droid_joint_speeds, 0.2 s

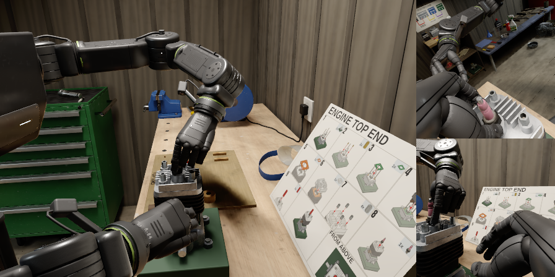R joints 36 55 -48 107 119 -35 -15, 482 -99 175, -18 76 -63, 79 49 36, 11, tips 13 27 105, 18 51 105, 3 51 105, -10 52 102, -23 53 92. L joints 94 33 -101 87 136 -66 -47, 461 43 198, -35 -1 -94, 8 100 -4, 8, tips 15 -25 105, 14 -53 106, 6 -38 53, -8 -35 48, -18 -34 43. Torso joints 809. Base. Camera 624 -479 462, -18 92 -35, 98 18 -4

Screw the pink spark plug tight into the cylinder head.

[0.00, -0.01, 0.00, -0.01, 0.00, 0.00, 0.00, 0.87, 0.000, 0.000, 0.000, 0.000, 0.000, 0.000, 0.000, 0.000, 0.000, 0.000, 0.000, 0.000, 0.000, 0.000, 0.000, -0.01, 0.00, 0.01, -0.01, -0.01, -0.01, 0.00, 1.00, 0.000, 0.000, 0.000, 0.000, 0.000, 0.000, 0.000, 0.000, 0.000, 0.000, 0.000, 0.000, 0.000, 0.000, 0.000, 0.000, 0.000, 0.000, 0.00]
